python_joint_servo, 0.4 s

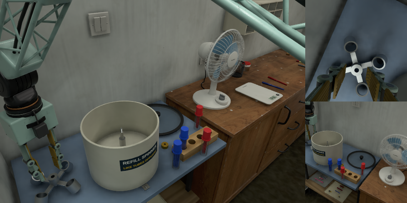R joints -26 57 81 0 43 9, 859 397 100, 0 0 -100, 28 -96 0, 51. Torso joints 163. Camera 262 418 658, 67 -53 -52, -62 -79 0
arm.servo_j([-0.448, 0.987, 1.408, -0.005, 0.749, 0.165])
arm.gripper.move(0.051)
torso.move(0.163)

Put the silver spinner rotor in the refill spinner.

arm.servo_j([-0.446, 0.996, 1.423, -0.004, 0.720, 0.163])
